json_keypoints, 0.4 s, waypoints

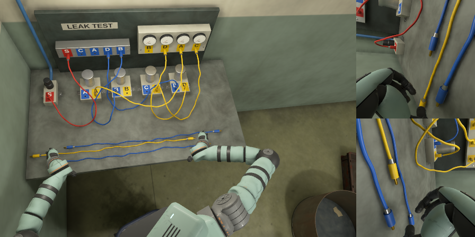R 358 -442 50, -18 -57 -80, 95 -30 -1, 15, tips 14 20 91, 15 59 92, 5 36 62. L 599 281 49, 18 53 -83, -95 32 0, 14, tips 14 -20 91, 14 -58 91, 6 -36 63. Base. Camera 99 77 1340, 30 -31 -90, -47 -87 14
{"right": {"points": [379.8, -373.5, 145.6, 341.1, -436.7, 49.6, 374.2, -447.1, 49.4], "thumb": [14.3, 20.3, 90.6], "index": [14.5, 58.7, 91.6], "middle": [5.5, 36.4, 62.3]}, "left": {"points": [578.1, 218.1, 149.0, 583.0, 286.7, 49.2, 615.7, 275.8, 49.2], "thumb": [14.1, -20.3, 90.7], "index": [14.1, -58.3, 91.3], "middle": [5.6, -36.4, 62.6]}, "base": [0.0, 0.0, 0.000]}

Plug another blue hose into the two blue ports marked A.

{"right": {"points": [373.8, -375.1, 97.8, 336.1, -438.3, 1.4, 369.4, -448.8, 1.7], "thumb": [14.2, 19.6, 90.8], "index": [14.5, 59.3, 91.6], "middle": [5.5, 36.4, 62.4]}, "left": {"points": [574.5, 212.3, 100.7, 580.0, 280.9, 0.9, 612.6, 269.2, 0.7], "thumb": [14.2, -19.9, 90.8], "index": [13.7, -59.0, 91.3], "middle": [5.6, -36.4, 62.7]}, "base": [0.1, 0.0, 0.000]}
